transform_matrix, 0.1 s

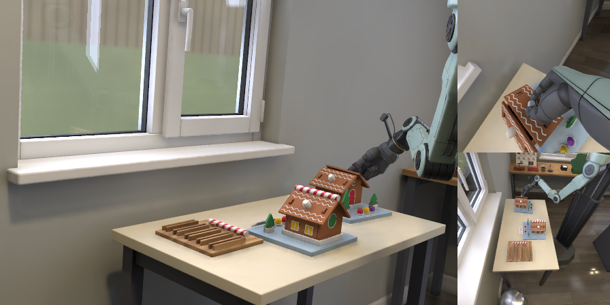R 251 -599 129, 82 25 -52, -10 -83 -55, 6, tips 20 38 148, 21 73 150, 8 54 76, -14 52 68. Base. Camera 524 1464 501, 8 -98 -17, -99 -9 8
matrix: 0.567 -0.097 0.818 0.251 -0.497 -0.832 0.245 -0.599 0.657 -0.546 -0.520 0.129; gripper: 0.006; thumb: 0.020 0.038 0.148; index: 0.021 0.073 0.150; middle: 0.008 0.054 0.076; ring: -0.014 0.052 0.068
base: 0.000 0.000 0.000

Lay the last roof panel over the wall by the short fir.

matrix: 0.566 -0.097 0.818 0.254 -0.497 -0.832 0.245 -0.596 0.657 -0.546 -0.520 0.125; gripper: 0.000; thumb: 0.020 0.049 0.146; index: 0.023 0.063 0.147
